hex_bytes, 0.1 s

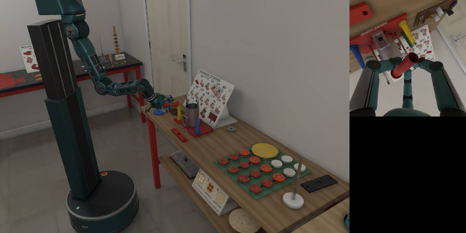R -70 721 1557, 58 48 65, -5 -78 62, 21, tips 0 -24 152, 13 7 150, -15 9 150. Base. Camera 906, -2 46 89, 100 5 0

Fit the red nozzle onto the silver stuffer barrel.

7E778D82F86C88F6DCF6D800800800800800800800800800800800800
